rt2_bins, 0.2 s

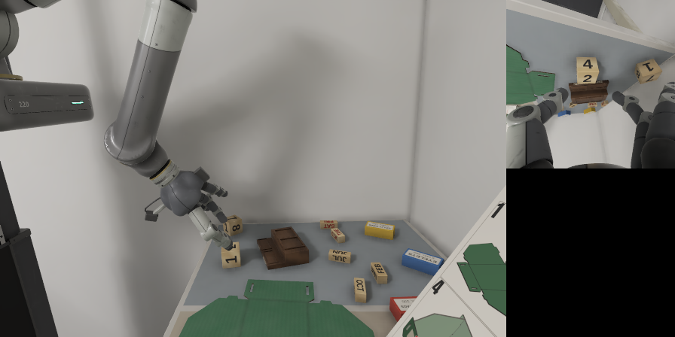R 430 144 98, 52 29 -81, -28 95 16, 80, tips 0 -53 176, 30 123 158, 0 50 178, -30 125 157. Base. Camera 582 -465 392, -11 96 -24, 99 10 -6

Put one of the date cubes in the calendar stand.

0 128 129 124 128 128 128 125 128 130 128 128 128 128 128 126 128 128 128 128 128 128 128
